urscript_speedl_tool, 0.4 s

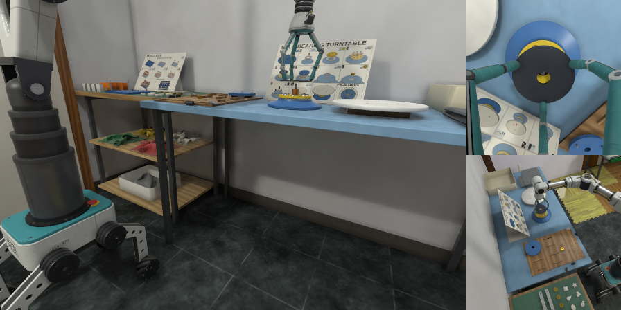R 234 -9 863, 0 100 0, -89 0 46, 98, tips 0 -53 199, 49 29 200, -49 27 199. Base. Camera 879, 1 33 94, 100 -2 0

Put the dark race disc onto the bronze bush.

speedl(in_tool([-0.002, 0.003, 0.000, 0.00, 0.00, 0.00]), a=5)
rq_move(134)
set_thumb([0.000, 0.000, 0.000])
set_index([0.000, 0.000, 0.000])
set_middle([0.000, 0.000, 0.000])
set_base([0.000, 0.000, 0.000])
